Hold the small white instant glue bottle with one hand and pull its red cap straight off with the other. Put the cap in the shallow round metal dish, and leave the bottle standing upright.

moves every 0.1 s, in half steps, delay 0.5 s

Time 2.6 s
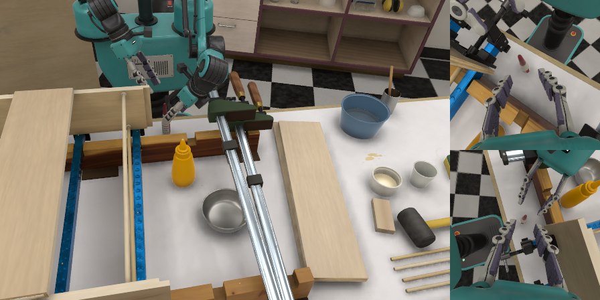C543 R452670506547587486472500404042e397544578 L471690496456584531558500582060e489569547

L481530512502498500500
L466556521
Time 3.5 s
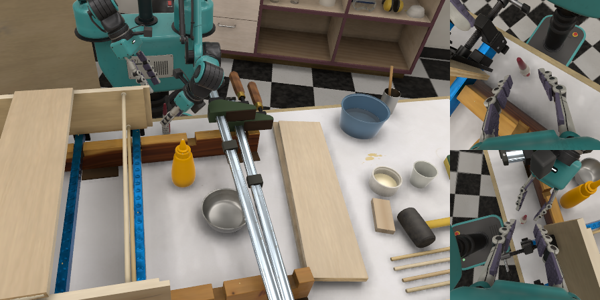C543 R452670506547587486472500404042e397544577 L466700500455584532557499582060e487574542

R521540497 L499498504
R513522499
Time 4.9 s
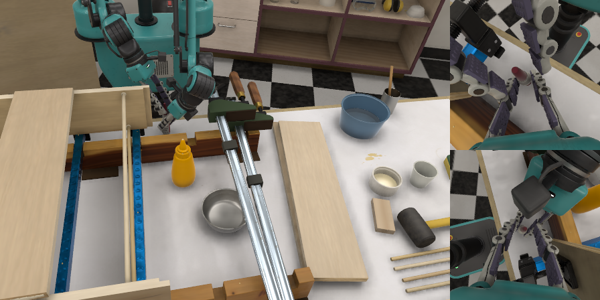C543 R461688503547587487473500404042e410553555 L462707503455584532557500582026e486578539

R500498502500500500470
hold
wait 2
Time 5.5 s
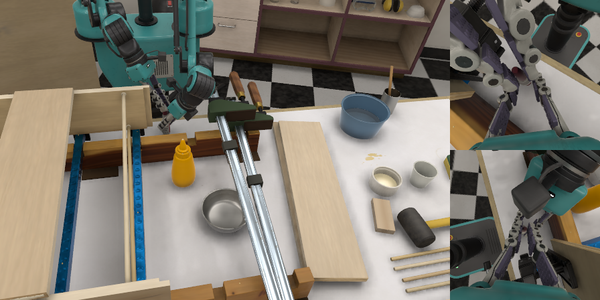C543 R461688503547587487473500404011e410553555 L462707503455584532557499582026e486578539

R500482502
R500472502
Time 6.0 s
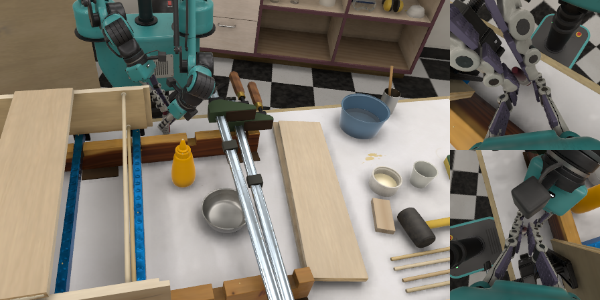C543 R461688503547587487473500404011e410553555 L462707503455583532557499582026e486578539

R500468502
R500478502
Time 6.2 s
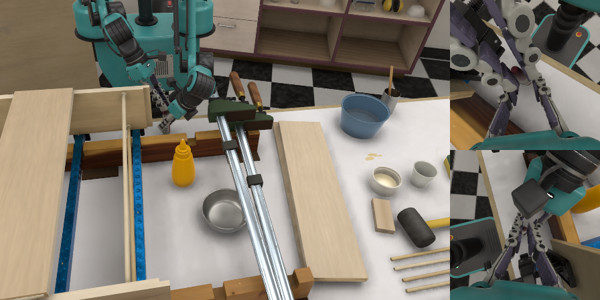C543 R461686503547588487473500404011e409552557 L462707503455584532557500582026e486578539

R500486502
hold
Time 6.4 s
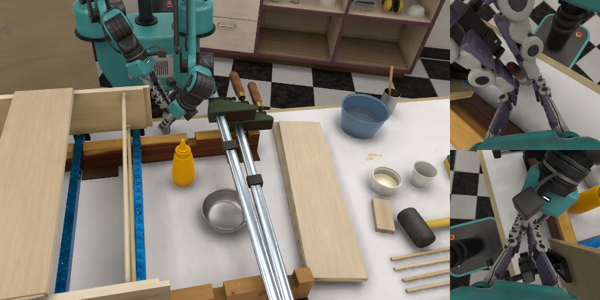C543 R461683503547588487473500404011e407550561 L462707503455584532557499582026e486578539

hold
hold
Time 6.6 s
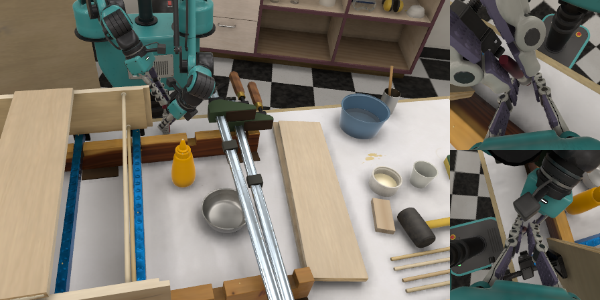C543 R461680503547588487473500404011e406549564 L462707503455584532557499582026e486578539

R490486508
R478468513
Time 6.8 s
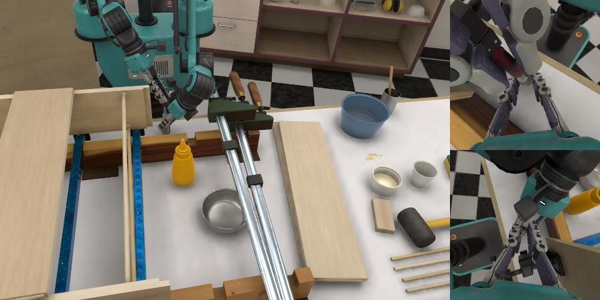C543 R461679503547587487473500404011e405548565 L462707503455584532557499582026e486578539

R460436521
R447408525
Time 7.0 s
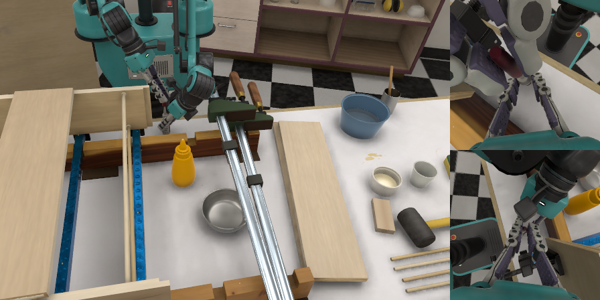C543 R461679503547587487473500404011e405548565 L462707503455584532557499582026e486578539

R442382513
R448368492498502500500
R472370454
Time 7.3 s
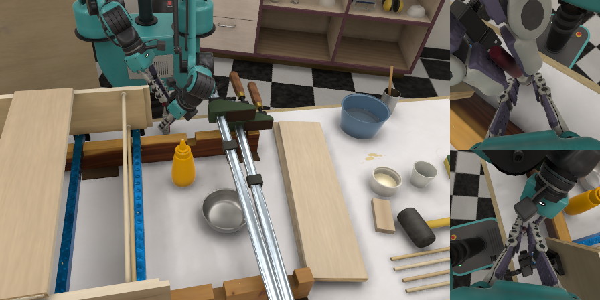C543 R460677504547588487473500404011e403547568 L462707503455583532557499582026e486578539

R496382421 L500498500
R525410391
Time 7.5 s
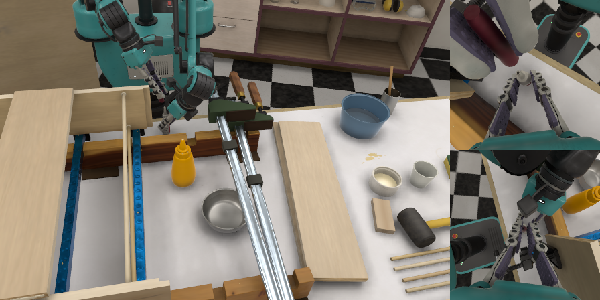C543 R456670505546588487473500404011e398544577 L462707503455583532557499582026e486578539

R548436372500502500500
R565466363
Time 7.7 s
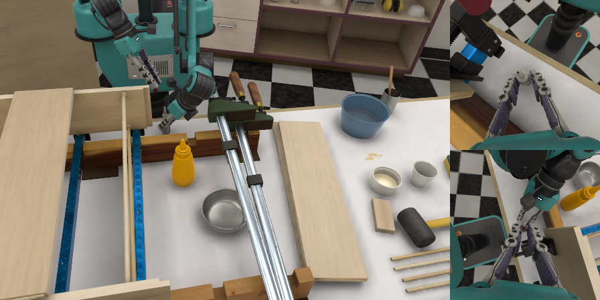C543 R452662506546588487473500404011e393543589 L462707503455584532557499582026e486578539

R575488363498504500500
R580508369
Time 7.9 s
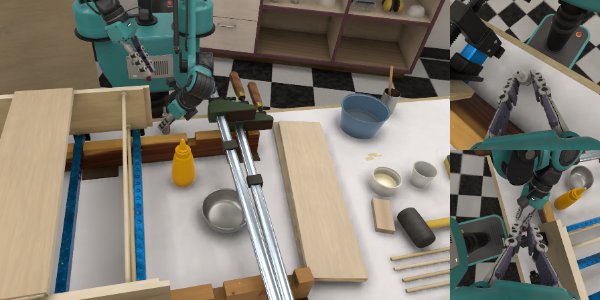C543 R449652502546588487472500404011e391543594 L462707503455584532557500582026e486578539

R585524372
R588540377499502498500
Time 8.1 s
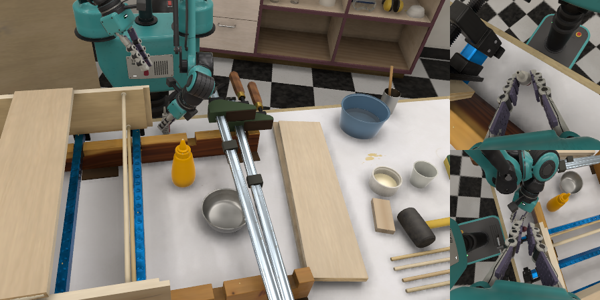C543 R451644493546588487472500404011e393543588 L462707503455584532557499582026e486578539

R589552381
R588564387499504498500
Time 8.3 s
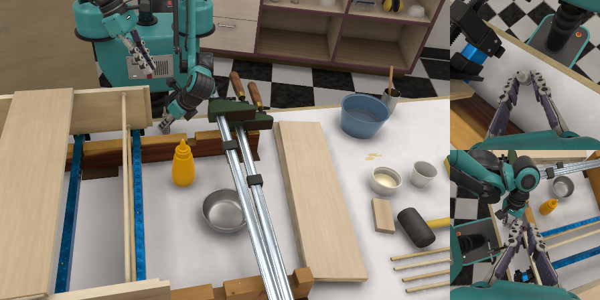C543 R457642481546588487472501404011e397544577 L462707502455583532557499582026e486578539

R587572393
R585582399
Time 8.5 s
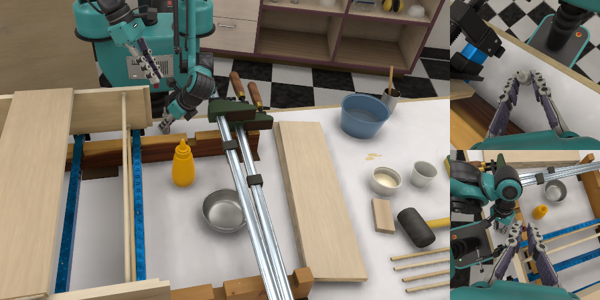C543 R464643470546588486471500404011e401547567 L462707502455584532557499582026e486578539

R586590405498502500500
R582600412
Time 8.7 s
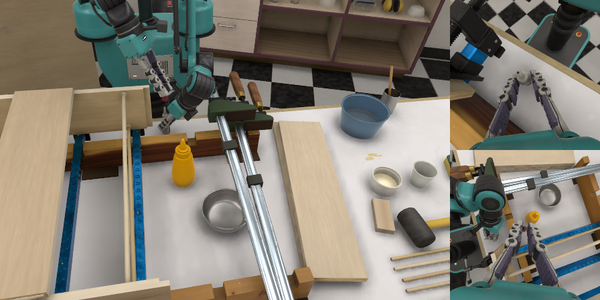C543 R473648457546588486471501404011e406552556 L462707502455584532557500582026e486578539

R580608420498502500500
R576616427
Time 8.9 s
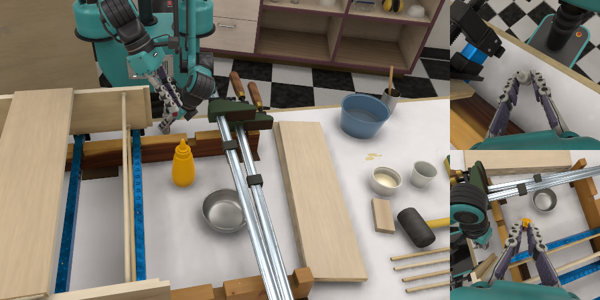C543 R480654447546588486470501405011e412558546 L462707502455584532557500582026e486578539

R571622434498502500500
R562624447
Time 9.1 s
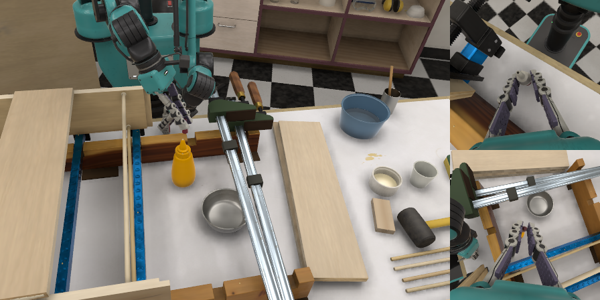C543 R487661439546588486470501405011e417567537 L462707502455584532557500582026e486578539

R555624457498502500500
R544614471498502500500
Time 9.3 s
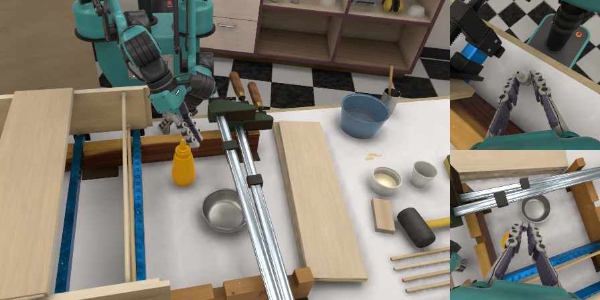C543 R492668433546588486469501405011e422576530 L462707502455584532557500582026e486578539

R534600479
R521576489
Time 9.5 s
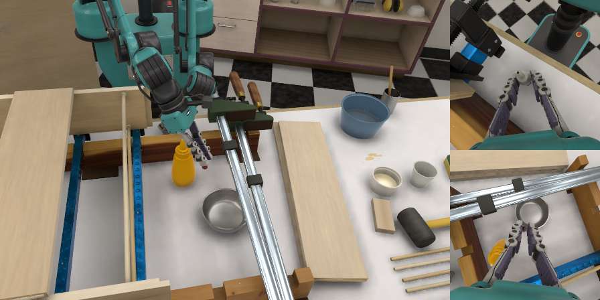C543 R499677427546588485469500405011e426587524 L462707502455584532557500582026e486578539

R514554493
R507532497
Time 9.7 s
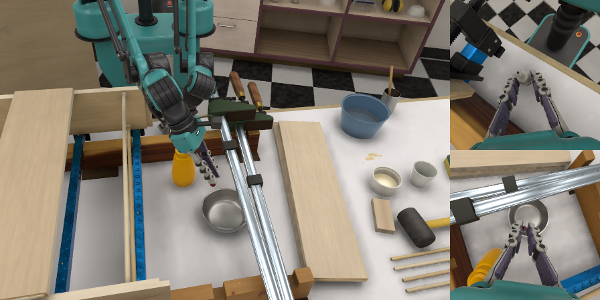C543 R505691421546588485469500405011e430599519 L462707502455584532557499582026e486578539

R502516500
hold
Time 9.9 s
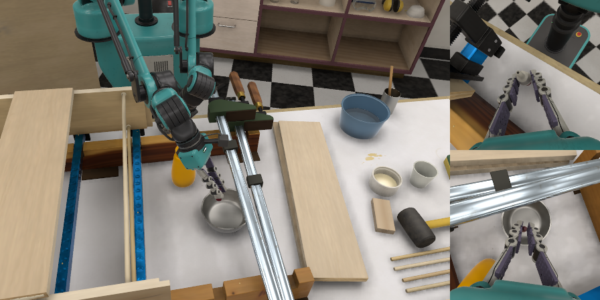C543 R508698420546588485468500405011e432608517 L462707502455583532557500582026e486578539

R500500502
hold
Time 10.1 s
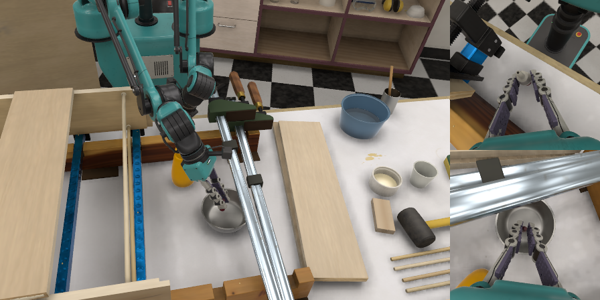C543 R510705418546587484468500405011e433614516 L462707502455583532557500582026e486578539

hold
R500496502
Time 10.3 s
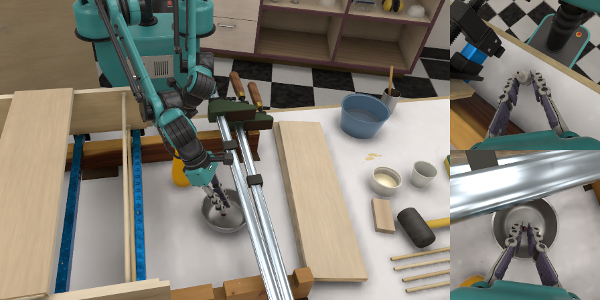C543 R510708418546587484468500405011e433616516 L462707502455584532557500582026e486578539

hold
hold
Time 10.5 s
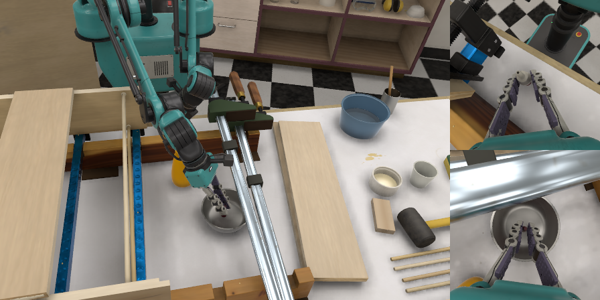C543 R510708418546587484468500405011e433616516 L462707503455584532557500582026e486578539

hold
R498498501500500500516 L500498502498500500534
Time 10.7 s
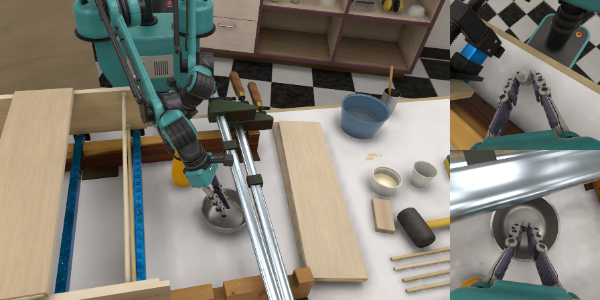C543 R510708418546587484468500405011e433616516 L462707503455584532557499582026e486578539

hold
hold
hold
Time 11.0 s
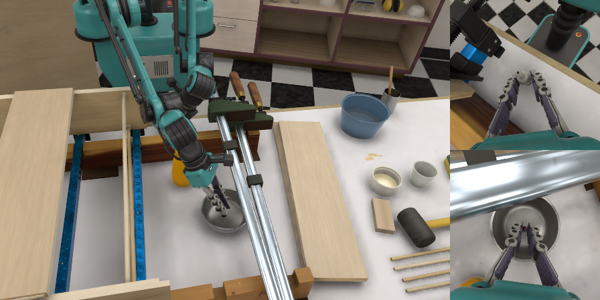C543 R510708418546587484468500405011e433616516 L462707503455583532557499582026e486578539

hold
R500494502
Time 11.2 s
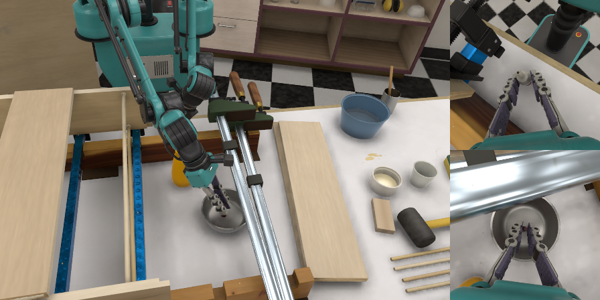C543 R510708418546587484468500405011e433616516 L462707503455583532557499582026e486578539

R498492501 L500492500
R495486505 L502482499
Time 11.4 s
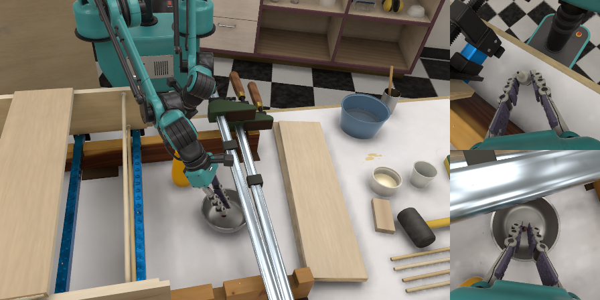C543 R510708418546588484468500405026e433616516 L462707503455584531557500582034e486577539

R486470507 L509462498
R477444511 L512432503
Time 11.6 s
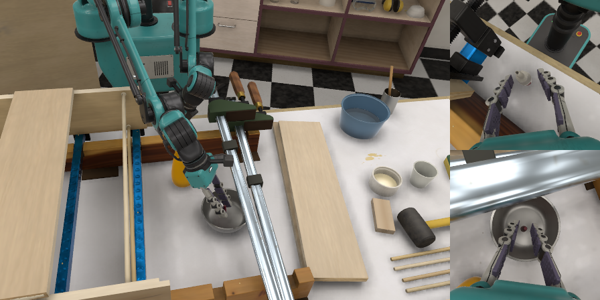C543 R510708418546588484468500405027e433616516 L462707503455584531557500582060e486577539

R466418513 L520404501
R459394515 L533384491
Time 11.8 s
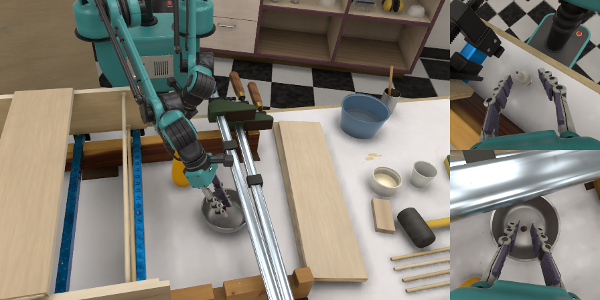C543 R510708418546588484468500405027e433616516 L462707503455584531557500582060e486577539

R457386517500500500515 L545382476
R459392515 L550396460
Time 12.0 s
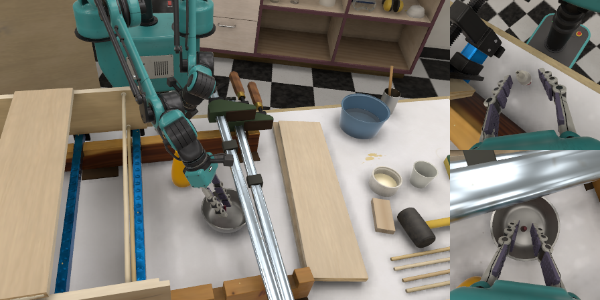C543 R510707418546588484468500405027e433614516 L463706502455584531557500582060e486576541

R466412513500500500518 L545418457
R477440509 L532446466
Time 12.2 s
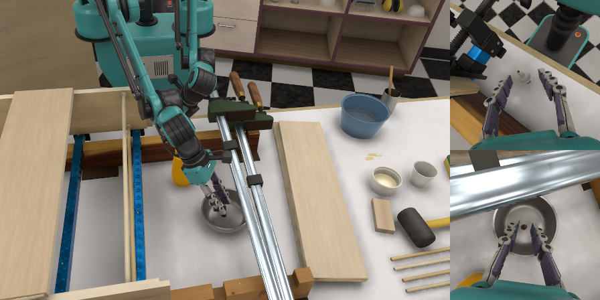C543 R508702419546587484468500405027e432607517 L464700502455584531557500582060e486571545

R486464505 L517468479
hold
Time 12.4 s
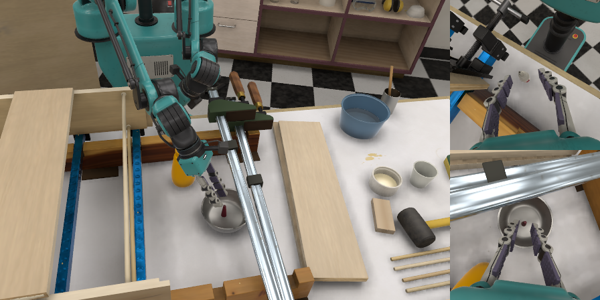C543 R505694420546587484468500405027e429598519 L467690501455584531557500582060e487565551

hold
L500496500
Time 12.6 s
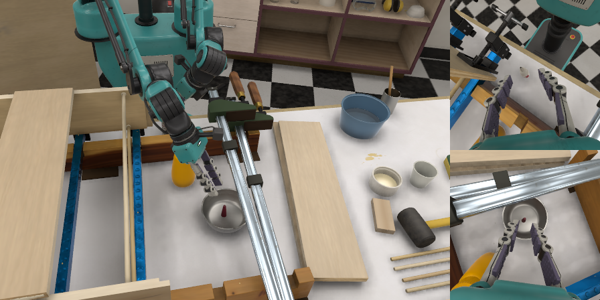C543 R501685422546587484468500405040e427592521 L471682498455584531557500582060e488563554

hold
hold
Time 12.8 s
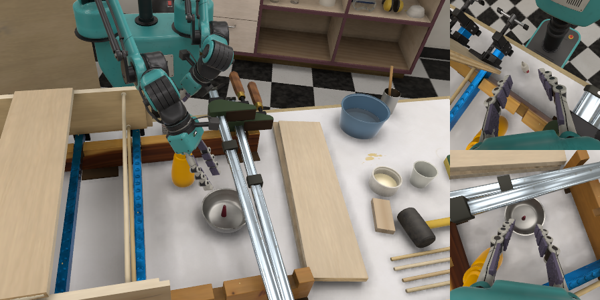C543 R499680422546588484468499405045e426589522 L474678495455584531557500582060e489563554

hold
hold
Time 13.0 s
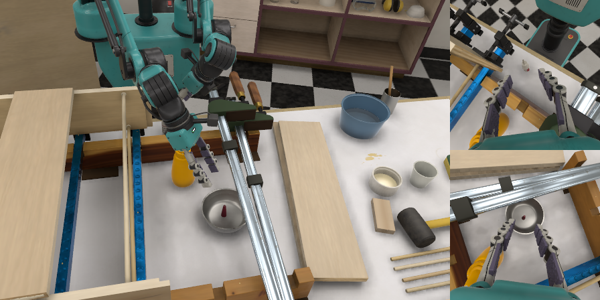C543 R499679422546588484468500405045e426589523 L474677494455584531557500582060e489563554

hold
hold
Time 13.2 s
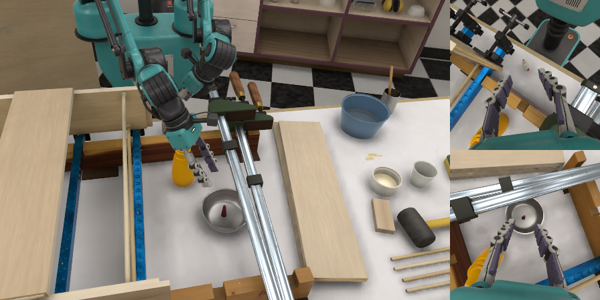C543 R499679422546588484468500405045e426589523 L475677494455584531557500582060e489563554

hold
hold
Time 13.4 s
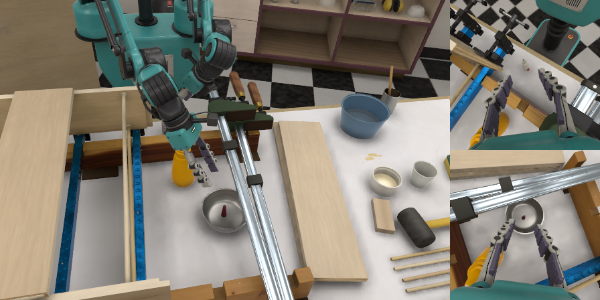C543 R499679422546588484468500405045e426589523 L475677494455584531557500582060e489563554

hold
hold
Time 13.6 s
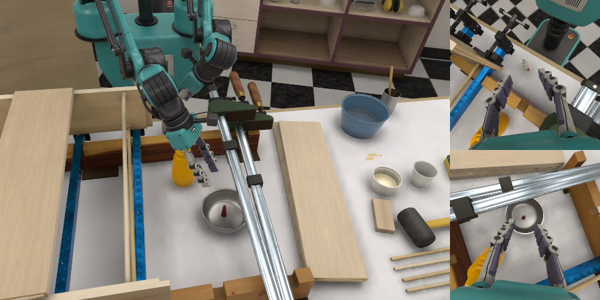C543 R499679422546588484468500405045e426589523 L475677494455584531557500582060e489563554

hold
hold
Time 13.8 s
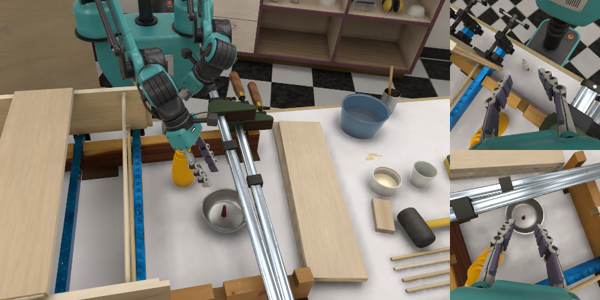C543 R499679422546588484468500405045e426589523 L475677494455584531557500582060e489563554

done
